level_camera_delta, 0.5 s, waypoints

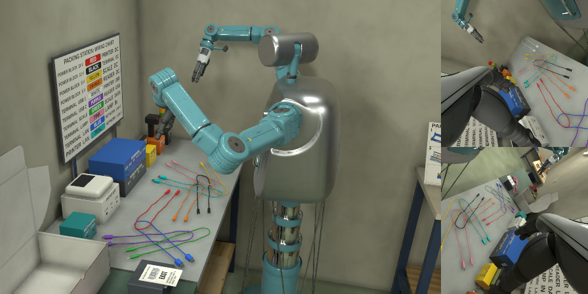R -80 540 2087, -25 97 5, -20 0 -98, 96, tips 15 -12 123, 21 106 124, 4 106 125. L -164 540 1376, -26 97 5, -20 0 -98, 96, tips 15 12 123, 21 -106 124, 4 -106 125. Base. Camera 974, 2 40 92, 100 -4 0

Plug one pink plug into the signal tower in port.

R499629500 L499629500500500499500
